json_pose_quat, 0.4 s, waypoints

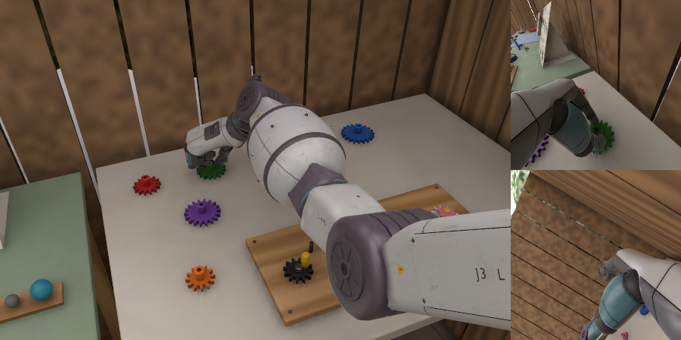R 623 -74 348, 30 95 10, 95 -30 6, 119, tips 21 -14 152, 30 130 154, 6 130 155. L 861 484 33, 39 -2 -92, -3 -100 1, 9, tips 21 -37 153, 23 -79 155, 9 -54 93. Camera 8 508 667, 78 -12 -62, -17 -98 -2
{"right": {"position": [0.623, -0.074, 0.348], "rotation": [0.420, -0.529, -0.414, -0.610], "gripper": 0.119, "thumb": [0.021, -0.014, 0.152], "index": [0.030, 0.130, 0.154], "middle": [0.006, 0.130, 0.155]}, "left": {"position": [0.861, 0.484, 0.033], "rotation": [0.008, 0.980, -0.013, 0.201], "gripper": 0.009, "thumb": [0.021, -0.037, 0.153], "index": [0.023, -0.079, 0.155], "middle": [0.009, -0.054, 0.093]}}

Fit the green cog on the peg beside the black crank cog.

{"right": {"thumb": [0.021, -0.013, 0.152]}, "left": {"position": [0.861, 0.484, 0.032], "gripper": 0.002, "thumb": [0.022, -0.043, 0.153], "index": [0.024, -0.072, 0.154], "middle": [0.009, -0.054, 0.092]}}
